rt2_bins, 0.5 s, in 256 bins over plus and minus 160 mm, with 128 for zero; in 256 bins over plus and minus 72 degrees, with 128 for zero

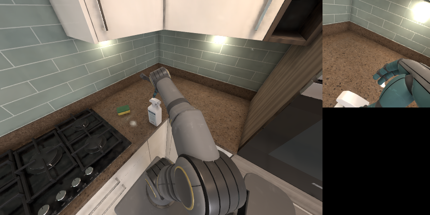R 308 -282 270, 44 2 -90, 3 -100 -1, 55, tips 13 6 105, 18 73 105, 3 73 105. Base. Head -52 43. Camera -10 93 619, 45 -58 -68, -79 -62 0

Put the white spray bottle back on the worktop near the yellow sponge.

0 140 130 99 128 128 124 80 128 128 128 128 128 128 128 128 128 128 128 128 128 128
